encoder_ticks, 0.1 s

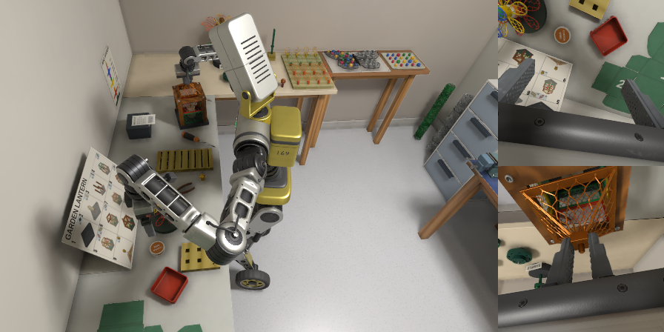R joints 96 80 -87 117 69 -104 100, 395 -438 1044, 17 -41 -90, 92 39 0, 20. L joints 146 80 -118 109 -72 112 -131, 335 397 1140, 0 0 -100, -33 94 0, 110. Torso joints 427. Base. Camera 54 853 1925, 0 -65 -76, -100 -6 5
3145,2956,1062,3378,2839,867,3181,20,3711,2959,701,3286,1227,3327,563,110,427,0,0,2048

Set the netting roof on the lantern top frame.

3138,2959,1058,3382,2834,875,3186,11,3712,2959,701,3286,1227,3327,563,110,427,0,0,2048
